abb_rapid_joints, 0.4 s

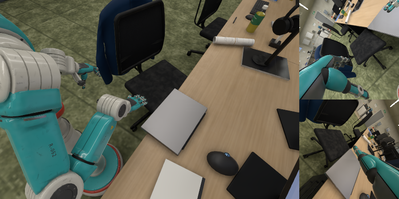R joints -38 27 16 140 23 -64 12, 204 -220 932, 0 0 -100, 100 0 0, 20, tips 37 69 49, 18 96 63, 2 101 67, -11 96 64, -26 82 55. L joints 12 3 -67 129 -27 -113 54, 205 -37 974, 0 0 -100, -100 0 0, 63, tips 10 8 81, 14 -69 82, 3 -70 83, -8 -70 80, -19 -69 68. Torso joints 466. Camera 0 -406 1414, 49 27 -83, 55 -83 6
T_ROB_R: MoveAbsJ [-38.4,26.9,15.8,140.4,23.5,-64.0,12.4], vmax, fine, tool0;
T_ROB_R: g_MoveTo 19.9;
T_ROB_R: Set_thumb [36.7,68.8,48.8];
T_ROB_R: Set_index [17.7,95.7,63.0];
T_ROB_R: Set_middle [2.4,101.4,67.4];
T_ROB_R: Set_ring [-11.4,95.7,64.3];
T_ROB_R: Set_little [-26.1,82.1,55.2];
T_ROB_L: MoveAbsJ [11.6,2.6,-67.1,129.4,-26.8,-113.1,53.5], vmax, fine, tool0;
T_ROB_L: g_MoveTo 63.4;
T_ROB_L: Set_thumb [10.0,7.6,81.3];
T_ROB_L: Set_index [13.9,-69.4,82.1];
T_ROB_L: Set_middle [2.6,-69.7,82.7];
T_ROB_L: Set_ring [-8.3,-70.2,80.2];
T_ROB_L: Set_little [-18.6,-68.7,67.6];
Set_torso [465.8];

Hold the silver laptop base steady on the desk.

T_ROB_R: MoveAbsJ [-38.5,27.2,16.5,141.7,23.8,-64.5,12.9], vmax, fine, tool0;
T_ROB_R: Set_thumb [36.7,68.9,48.8];
T_ROB_R: Set_index [17.6,95.8,63.3];
T_ROB_R: Set_ring [-11.2,95.1,64.5];
T_ROB_R: Set_little [-26.4,81.7,55.0];
T_ROB_L: MoveAbsJ [11.8,2.0,-66.9,130.2,-27.2,-114.0,52.7], vmax, fine, tool0;
Set_torso [423.3];
